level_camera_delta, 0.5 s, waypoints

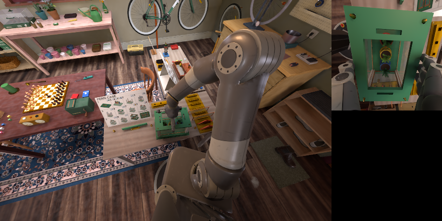R 42 762 398, 0 100 4, -13 -4 99, 152, tips 0 -97 173, 30 95 176, 0 95 176, -30 94 175. Base. Head 16 58. Camera 946, 0 85 52, 100 0 0

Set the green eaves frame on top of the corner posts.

R500502500t500496498i500503498m500503498r500503498 B500500500 E499500
